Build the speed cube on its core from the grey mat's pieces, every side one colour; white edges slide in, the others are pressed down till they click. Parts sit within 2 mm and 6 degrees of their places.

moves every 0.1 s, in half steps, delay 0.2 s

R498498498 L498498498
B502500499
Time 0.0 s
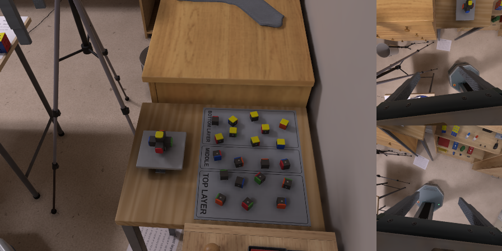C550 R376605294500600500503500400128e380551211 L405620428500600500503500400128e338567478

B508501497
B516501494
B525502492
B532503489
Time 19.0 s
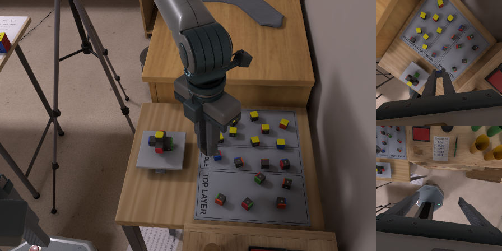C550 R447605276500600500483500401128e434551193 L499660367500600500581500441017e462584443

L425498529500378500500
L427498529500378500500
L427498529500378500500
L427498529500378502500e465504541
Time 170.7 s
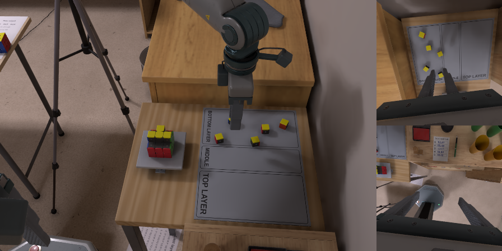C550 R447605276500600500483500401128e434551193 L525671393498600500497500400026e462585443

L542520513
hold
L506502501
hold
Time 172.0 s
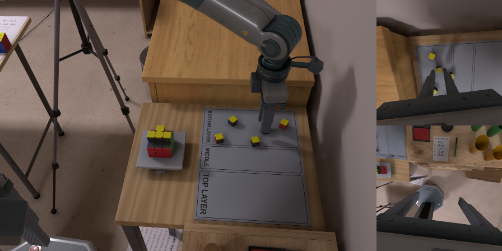C550 R447605276500600500483500401128e434551193 L538681397500600500499500400026e465590436

L498506498
hold
hold
hold
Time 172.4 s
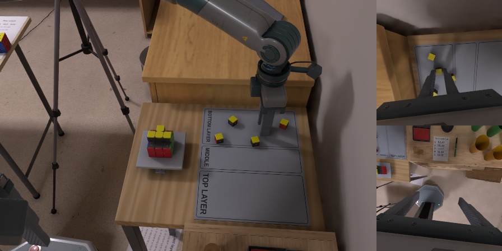C550 R447605276500600500483500401128e434551193 L538683397500600500499500400026e466591435

L498498498500500500474
hold
hold
hold
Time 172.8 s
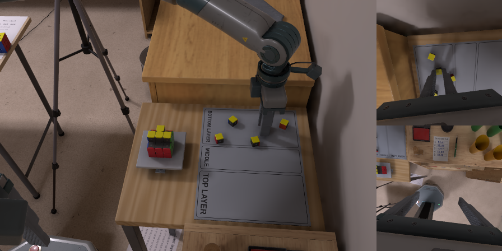C550 R447605276500600500483500401128e434551193 L538683397500600500499500400017e466591435

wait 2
L496482500
L496464498
L490430497500496500500
L481404492500488500500
L454386485500470500500
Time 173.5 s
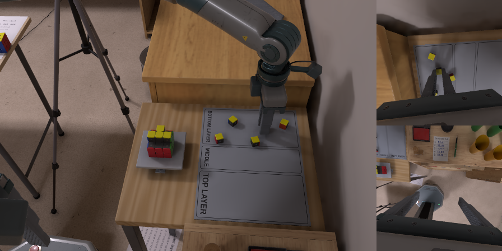C550 R447605276500600500483500401128e434551193 L538681397500600500499500400017e465589437

L424388473500452500500
L393412463500432502500e467458556
L370442455498418502500e466472552
L355470449498406502500
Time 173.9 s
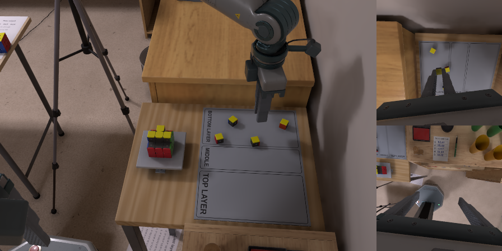C550 R447605276500600500483500401128e434551193 L533667395501600500512500401017e463583442

L346486444498400502500
L340494443498396502500
L338498443498396504500
L340498445498398502500
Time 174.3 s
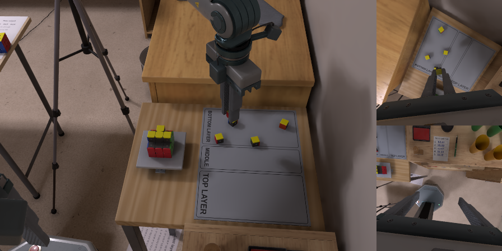C550 R447605276500600500483500401128e434551193 L510659386501600500561500421017e455580453

L346498444498400502500
L365500452498412502500e496512500
L390500461498428502500
L424500475500452502500
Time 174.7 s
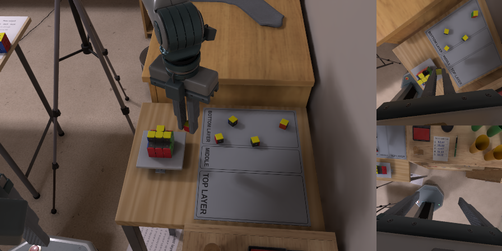C550 R447605276500600500483500401128e434551193 L489659379501600500591499458017e452581455

L456500485500472502500
L477504493
L489508495
L494516497
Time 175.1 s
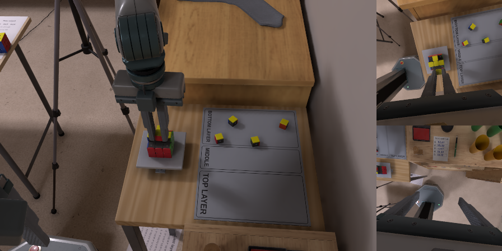C550 R447605276500600500483500401128e434551193 L475659374501600500599499489017e452583455

L498526498
L498526498
hold
L498508500
